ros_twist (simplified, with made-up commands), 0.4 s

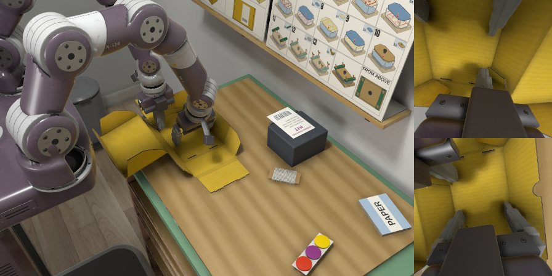R 433 -41 28, 0 42 -91, 100 0 0, 93. L 380 55 27, 1 0 -100, -100 0 -1, 0. Base. Camera 43 -857 814, 35 66 -67, 85 -52 -6

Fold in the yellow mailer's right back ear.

right_twist: {linear: {x: 0.000, y: 0.000, z: 0.000}, angular: {x: 0.00, y: 0.00, z: 0.00}}
right_gripper: {position: 0.092}
left_twist: {linear: {x: 0.087, y: 0.012, z: 0.056}, angular: {x: 0.00, y: 0.00, z: 0.00}}
left_gripper: {position: 0.015}
cmd_vel: {linear: {x: 0.000, y: 0.000}, angular: {z: 0.000}}
